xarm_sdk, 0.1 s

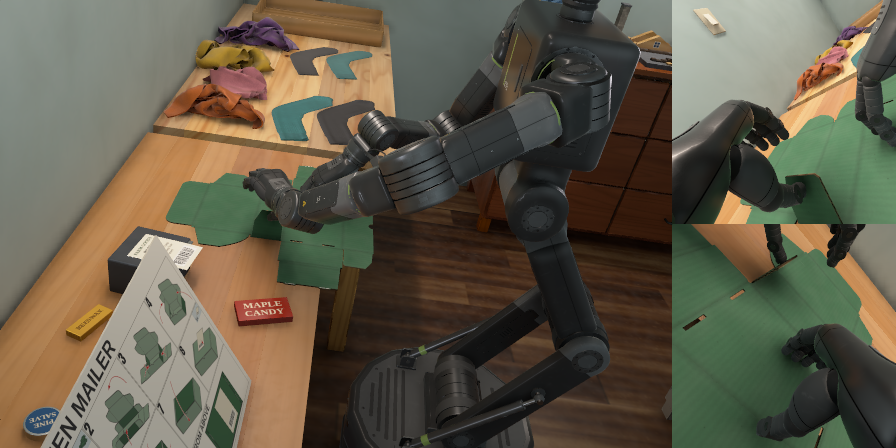R 398 -15 820, -7 -2 -100, 96 26 -7, 80, tips 15 0 125, 21 95 125, 4 95 125, -13 95 122, -27 94 107. L 525 83 877, 31 -50 -81, -42 69 -59, 54, tips 15 -12 124, 21 -81 125, 4 -82 125, -12 -82 122, -28 -84 109. Base. Camera 359 1249 1580, 1 -85 -53, -99 -9 13
right.set_servo_cartesian([398.0, -14.6, 820.3, -176.1, 0.1, 105.3])
right.set_gripper_position(713)
right.move_thumb(14.8, -0.4, 124.7)
right.move_index(21.5, 95.2, 125.1)
right.move_middle(3.9, 94.9, 124.8)
right.move_ring(-12.5, 94.9, 121.8)
right.move_little(-27.1, 94.1, 107.4)
left.set_servo_cartesian([524.9, 82.7, 877.3, -144.0, -0.1, -148.5])
left.set_gripper_position(478)
left.move_thumb(14.5, -12.4, 124.4)
left.move_index(20.6, -81.1, 124.9)
left.move_middle(4.1, -81.7, 125.2)
left.move_ring(-12.4, -82.3, 121.6)
left.move_little(-28.0, -83.6, 109.3)
base.move(0.0, 0.0, 0.0)

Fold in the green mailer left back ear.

right.set_servo_cartesian([396.3, -15.6, 816.5, -175.2, 0.1, 105.3])
right.set_gripper_position(705)
right.move_thumb(14.9, -0.6, 123.8)
right.move_index(20.7, 94.8, 125.1)
right.move_middle(3.8, 94.1, 125.8)
right.move_ring(-12.5, 94.8, 121.7)
right.move_little(-27.3, 95.5, 106.7)
left.set_servo_cartesian([526.4, 63.5, 869.2, -143.9, -0.1, -148.4])
left.set_gripper_position(466)
left.move_thumb(15.0, -14.4, 124.4)
left.move_index(20.6, -81.3, 124.9)
left.move_middle(4.1, -81.9, 125.2)
left.move_ring(-12.4, -82.2, 121.6)
